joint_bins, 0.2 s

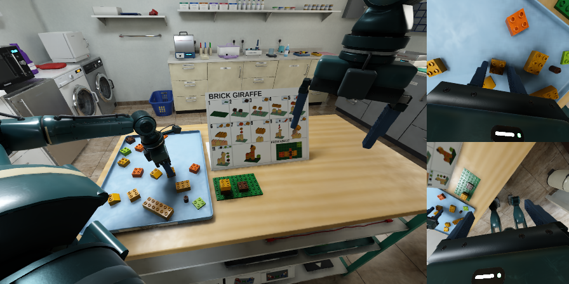R joints 121 10 -95 77 120 -97 68, 444 6 315, 0 0 -100, 0 -100 0, 110. L joints 83 90 -97 111 87 -65 -12, 385 424 38, 18 -11 -98, -56 -83 0, 43. Torso joints 380. Base. Camera 103 47 483, 68 43 -59, 54 -84 0

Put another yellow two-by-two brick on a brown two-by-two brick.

128 128 128 128 128 128 128 255 125 127 126 127 126 133 128 101 128 128 128 128
